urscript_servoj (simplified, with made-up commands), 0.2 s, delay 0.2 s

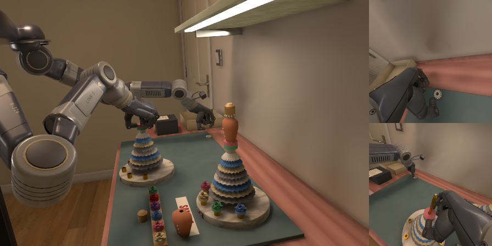R joints 39 54 -83 119 38 -73 70, 424 12 1016, -8 45 -89, 99 17 0, 16, tips 17 24 106, 17 67 108, 6 44 68, -10 41 60, -21 40 54. L joints 27 61 -62 44 26 -55 57, 717 301 886, 9 -13 -99, -82 -57 0, 22, tips 16 -21 107, 17 -72 108, 6 -43 74, -10 -40 66, -21 -40 59. Torso joints 630. Base. Camera 422 -805 1245, 16 95 -27, 98 -19 -7
right: servoj([0.6854, 0.9469, -1.4410, 2.0733, 0.6669, -1.2669, 1.2156])
right: rq_move(213)
right: set_thumb([0.017, 0.024, 0.106])
right: set_index([0.017, 0.067, 0.108])
right: set_middle([0.006, 0.044, 0.068])
right: set_ring([-0.010, 0.041, 0.060])
right: set_little([-0.021, 0.040, 0.054])
left: servoj([0.4766, 1.0675, -1.0875, 0.7617, 0.4605, -0.9678, 0.9952])
left: rq_move(198)
left: set_thumb([0.016, -0.021, 0.107])
left: set_index([0.017, -0.072, 0.108])
left: set_middle([0.006, -0.043, 0.074])
left: set_ring([-0.010, -0.040, 0.066])
left: set_little([-0.021, -0.040, 0.059])
set_torso([0.630])
set_base([0.000, 0.000, 0.0000])

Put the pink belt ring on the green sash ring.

right: servoj([0.6827, 0.9451, -1.4422, 2.0736, 0.6588, -1.2701, 1.2210])
right: rq_move(201)
right: set_thumb([0.017, 0.021, 0.107])
right: set_index([0.017, 0.070, 0.108])
right: set_ring([-0.010, 0.041, 0.061])
left: servoj([0.4761, 1.0678, -1.0873, 0.7606, 0.4608, -0.9675, 0.9947])
left: set_index([0.017, -0.072, 0.107])
